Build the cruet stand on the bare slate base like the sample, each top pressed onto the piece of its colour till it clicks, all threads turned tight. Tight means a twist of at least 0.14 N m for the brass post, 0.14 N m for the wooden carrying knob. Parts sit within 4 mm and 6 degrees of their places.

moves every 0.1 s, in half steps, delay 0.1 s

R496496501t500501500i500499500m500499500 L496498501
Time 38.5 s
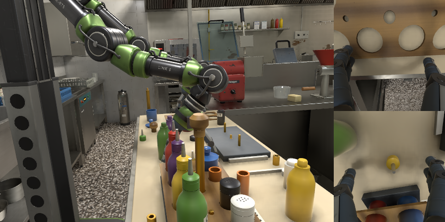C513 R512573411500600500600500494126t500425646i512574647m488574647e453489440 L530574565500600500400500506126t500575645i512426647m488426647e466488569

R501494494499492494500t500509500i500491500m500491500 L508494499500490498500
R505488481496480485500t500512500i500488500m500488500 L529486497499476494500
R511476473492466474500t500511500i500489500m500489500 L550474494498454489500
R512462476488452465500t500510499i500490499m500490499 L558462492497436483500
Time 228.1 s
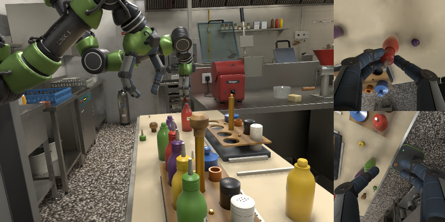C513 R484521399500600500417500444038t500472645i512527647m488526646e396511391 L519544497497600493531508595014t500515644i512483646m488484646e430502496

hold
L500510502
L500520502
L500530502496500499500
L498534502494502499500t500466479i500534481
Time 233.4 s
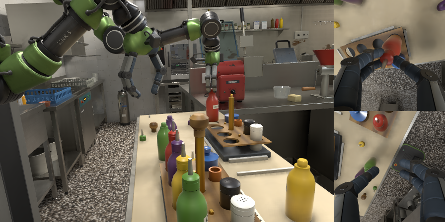C513 R484521399500600500417500444038t500472645i512527647m488526646e396511391 L542535478495598482532518593014t500514642i512482647m488483646e455484488

L496528499
L498534500
L498540502498500500500t500467480m500532483
L498538502
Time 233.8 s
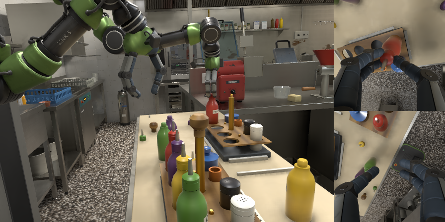C513 R484521399500600500417500444038t500472645i512527647m488526646e396511391 L542541478495598482532519593014t500514642i512482647m488483646e454484488

L498530502
L498518502
hold
hold
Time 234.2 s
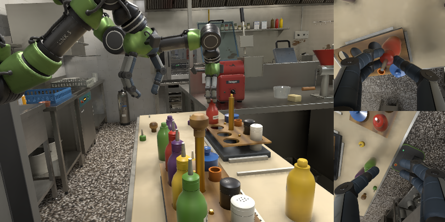C513 R484521399500600500417500444038t500472645i512527647m488526646e396511391 L542544478495598482532519593014t500514642i512482647m488483646e454484488

hold
L498500500t500474486i500527487m500525488
Lt500491497i500510497m500509497
Lt500501500i500499500m500499500
Lt500502500i500498500m500498500
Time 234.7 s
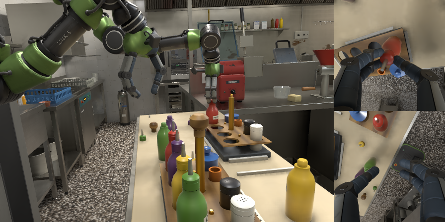C513 R484521399500600500417500444038t500472645i512527647m488526646e396511391 L542544478495598482532519593016t500515643i512481647m488482646e455484488

Lt500503500i500497500m500497500
Lt500503500i500497500m500497500
Lt500503500m500497500
Lt500501500
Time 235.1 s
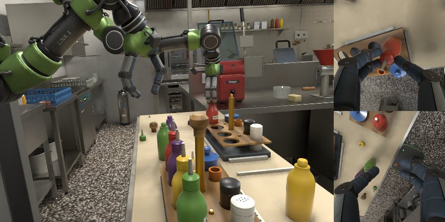C513 R484521399500600500417500444038t500472645i512527647m488526646e396511391 L543545478495598482532519593024t500519643i512477647m488478647e455484488

Lt500502501i500498500m500498500
Lt500503501i500499499
R496496501 L496496501t500507502i500496499m500496500
R496484499 L496482501t500507502
R496470499 L498464502t500506501
R494460497 L498440502
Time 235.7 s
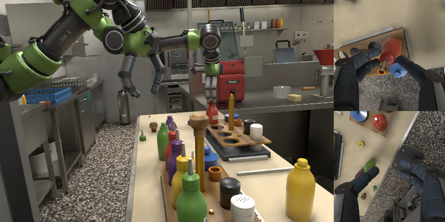C513 R484519399500600500417500444038t500472645i512527647m488526646e397511391 L542543478495598482532519593035t500526645i512474646m488474647e454484488

R492460497500502500500 L498424502t500502500
R492472497 L495416507502500500500
L489418516504500499500
R496492499 L477442541511500498500
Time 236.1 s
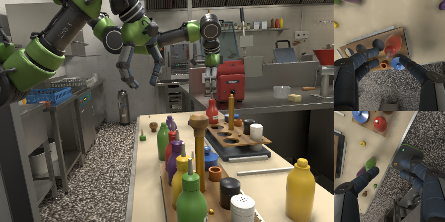C513 R483514398500600500416500445038t500472645i512527647m488526646e400511391 L542531479495598482532518593037t500528645i512473646m488474647e455484488

L464474567515500496500
L454514590519500495500
L450546605519500495500
L449570611517500497500
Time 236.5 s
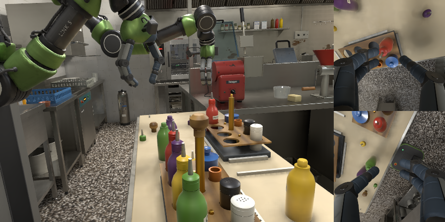C513 R483514398500600500416500445038t500472645i512527647m488526646e400511391 L537529489497599490532511594037t500528645i512473646m488473647e448490492

R498500502 L449584609515500496500
L451592607
L452598602509500497500
L458604590507500497500
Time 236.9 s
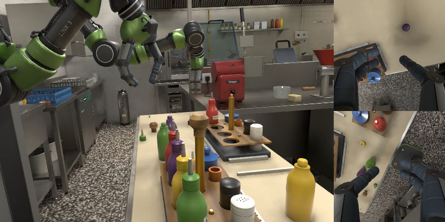C513 R483514398500600500416500445038t500472645i512527647m488526646e400511391 L530542506499600497532503595037t500528645i512473646m488474647e438498498

L465610573
L476602549504500499500
L485586526
L492554511
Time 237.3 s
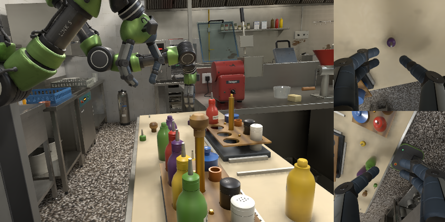C513 R483514399500600500416500445038t500472645i512527647m488526646e400511391 L525560518500600500532500595037t500528645i512473646m488474647e433501501

L496528501
L496510499
hold
hold
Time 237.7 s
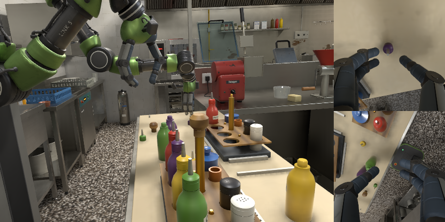C513 R483514398500600500416500445038t500472645i512527647m488526646e400511391 L525564518500600500532500595037t500528645i512473646m488474647e433501501

hold
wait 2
L500498500
L500498498
hold
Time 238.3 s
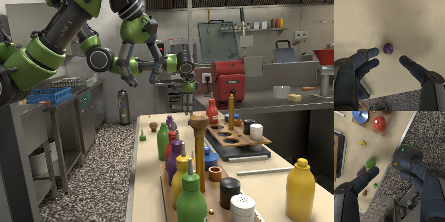C513 R483514398500600500416500445038t500472645i512527647m488526646e400511391 L525564518500600500532500595037t500528645i512473646m488474647e433501501

hold
hold
L498510500
L496524499t500497500i500504500m500504500
L496538499t500496499i500503499m500504499
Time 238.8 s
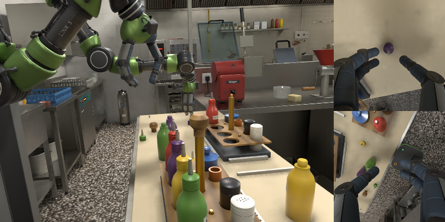C513 R483514398500600500416500445038t500472645i512527647m488526646e400511391 L525565518500600500532500595037t500528645i512473646m488474647e433501501

L498548500t500484495i500513497m500513497
L498550500t500497500i500503500m500503500
L498548500t500487496i500511497m500511497
L498532500t500506503i500496502m500495502
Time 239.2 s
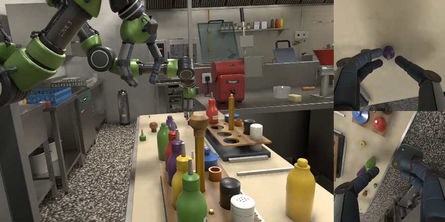C513 R483514398500600500416500445038t500472645i512527647m488526646e400511391 L525572518500600500532500595020t500518643i512481645m488481645e434500501

hold
Lt500509503i500493502
Lt500504502i500498501m500503501
Lt500501500m500505500
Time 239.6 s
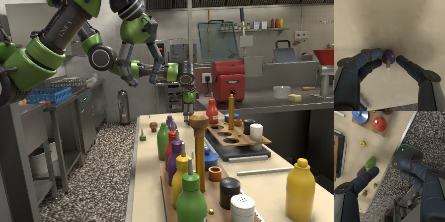C513 R483514398500600500416500445038t500472645i512527647m488526646e400511391 L525576518500600500532500595029t500524645i512477647m488478647e435500501

Lm500506500
Lm500506500
Lm500506500
Lm500506500
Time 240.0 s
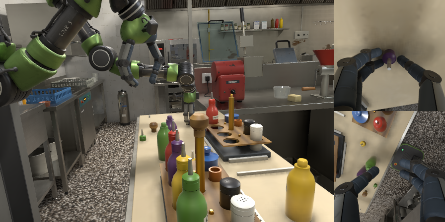C513 R483514398500600500416500445038t500472645i512527647m488526646e400511391 L525576518500600500532500595024t500523645i512478647m488485647e435500501

Lm500506500
Lm500503500
Lt500488496i500510497m500509496
Lt500479492i500516494m500515492
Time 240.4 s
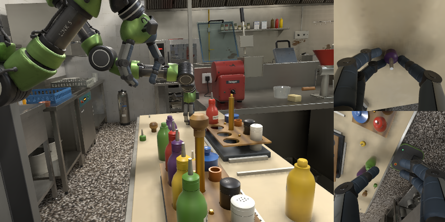C513 R483514398500600500416500445038t500472645i512527647m488526646e400511391 L525576518500600500532500595022t500523645i512479646m488489647e435500501

L498496500
L498482500t500481493i500513496m500519491
L496464497t500478491i500515495m500522490
L492440485500502500500t500475488i500519493m500525488
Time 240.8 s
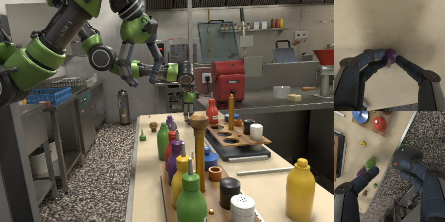C513 R483514398500600500416500445038t500472645i512527647m488526646e400511391 L525574518500600500532500595015t500519644i512484645m488489647e434500501

L485420467500506498500i500519492m500525487
L474412439500512500500
L464414413500518500500t500474487i500521491m500526486
L459420392500522500500t500470484i500524489m500528484
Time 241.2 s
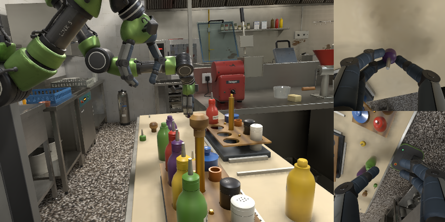C513 R483514399500600500416500445038t500472645i512527647m488526646e400511391 L523563512500600500536500593014t500518643i512484645m488489647e429503498

L455428383500524500500t500467481i500527486m500531481
L452436378500524502500t500466480i500528486m500532481
L452440376498524502500i500529485
L450442374498524502500
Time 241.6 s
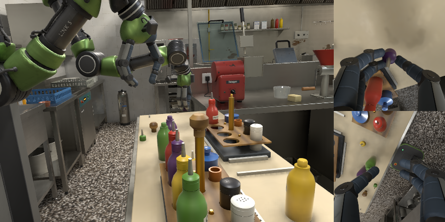C513 R483514398500600500416500445038t500472645i512527647m488526646e400511391 L515550491500600501549499587013t500518643i512484645m488490646e422505494

L450444374498526502500
L450446374498526502500
L450448374497526504500
L451452372495526505500
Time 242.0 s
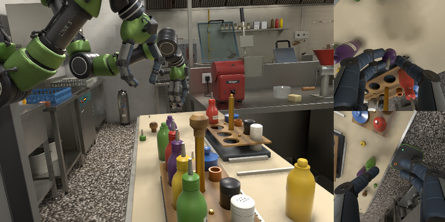C513 R483514398500600500416500445038t500472645i512527647m488526646e400511391 L509543473500600500559500581013t500518643i512484645m488490646e419506489

L452460374493524507500t500470484i500526487m500529483
L458480389491522507500
L464504411491518507500
L475528441493512505500t500473487i500524489m500527485
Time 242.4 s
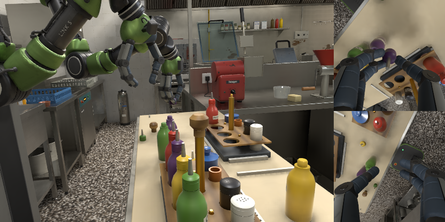C513 R483514398500600500416500445038t500472645i512527647m488526646e400511391 L501538452496600496570505571013t500518643i512484645m488490646e419505484

L485542469t500477490i500521491m500524488
L492536488
L496522497498502502500
hold
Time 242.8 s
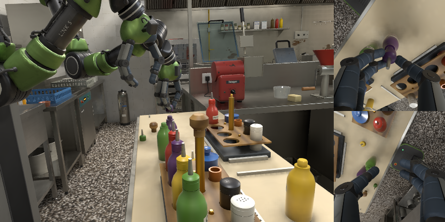C513 R483514398500600500416500445038t500472645i512527647m488526646e400511391 L500543448495600495572507569014t500518643i512484645m488490646e418505483

hold
hold
hold
L498510500
L498520498
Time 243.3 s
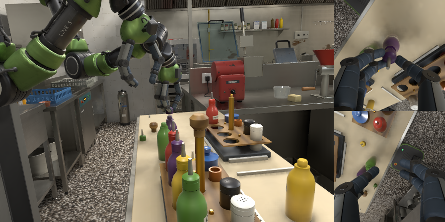C513 R483514398500600500416500445038t500472645i512527647m488526646e400511391 L500544448494600494572508569014t500518643i512484645m488490646e418505483

L496530497
L496532499498498500500
L498532500
L498532502
